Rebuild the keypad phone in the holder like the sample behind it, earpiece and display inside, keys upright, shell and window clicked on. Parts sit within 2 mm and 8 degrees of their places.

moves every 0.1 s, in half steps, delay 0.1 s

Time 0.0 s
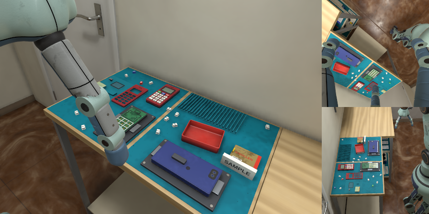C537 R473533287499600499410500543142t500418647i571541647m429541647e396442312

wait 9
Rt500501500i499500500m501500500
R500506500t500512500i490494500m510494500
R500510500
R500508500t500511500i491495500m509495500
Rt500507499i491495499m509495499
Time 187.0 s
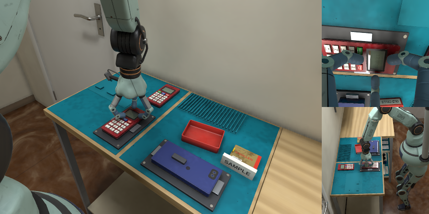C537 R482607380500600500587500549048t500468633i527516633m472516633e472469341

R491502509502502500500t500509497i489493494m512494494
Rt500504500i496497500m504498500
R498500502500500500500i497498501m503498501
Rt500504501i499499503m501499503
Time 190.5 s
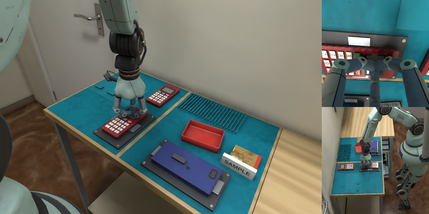C537 R481609382500600500588500548000t500494632i505503632m494502632e471470343

R500480498
R500468500
R500458500i474485469m527486469
R495450491t500512488i482490480m518491480
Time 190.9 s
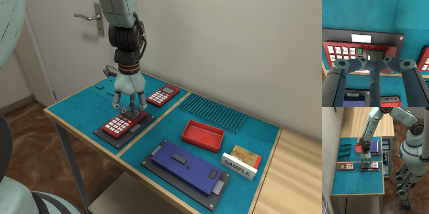C537 R481604382500600500588500548000t500494632i505503632m495502632e471467340

R486446483t500493497i502501495m499502495
R475444467t500481502i517510500m483511500
R468444455t500480502i519512502m482512502
R463450448
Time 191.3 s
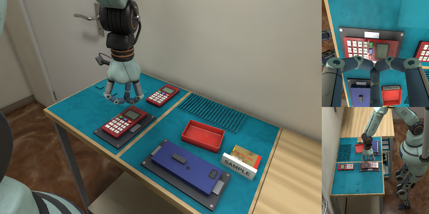C537 R477592376500600500588500548013t500483631i512506630m488506630e467458331

R465460450t500493501
R473472463t500498500
R484484478
R493494489
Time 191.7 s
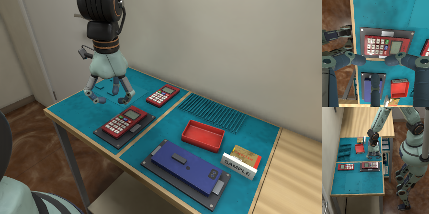C537 R471584367500600501588499548039t500472633i524514633m477513632e462450319

hold
hold
hold
hold
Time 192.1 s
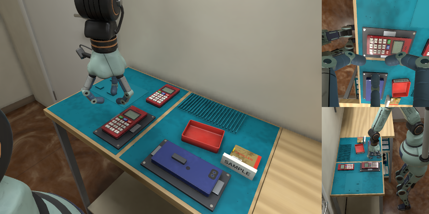C537 R470583366500600500588500548039t500472633i524514633m476514632e462449318

hold
hold
hold
hold
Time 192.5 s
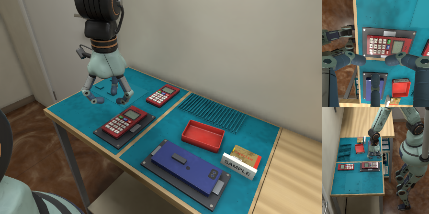C537 R470583366500600500588500548039t500472633i524514633m476514632e462449318

done
